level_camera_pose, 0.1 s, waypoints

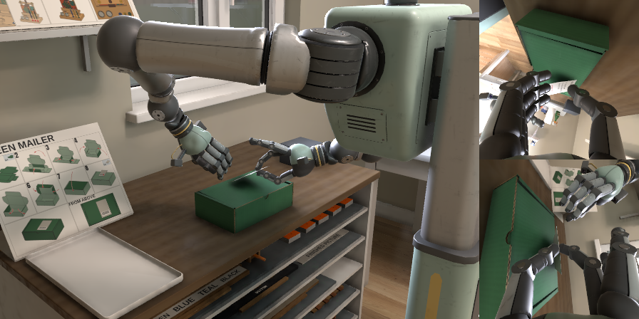R 56 470 1235, -97 25 2, -24 -94 24, 0, tips 0 -8 144, 23 86 142, 0 5 146, -23 78 145. L -64 456 1207, 55 80 24, -69 27 67, 27, tips 0 23 145, 23 -21 146, 0 -21 146, -23 -22 146. Base. Camera 1382, 0 34 94, 100 1 0
R514618559403525502476406524000t500500500i500500500m500500500r500500500 L484614552555580524431527567027t500500500i500500500m500500500r500500500 B500500500

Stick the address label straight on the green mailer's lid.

R516624558406535499467411533000t500508496i500501500m500486493 L484614552554581523430527566027
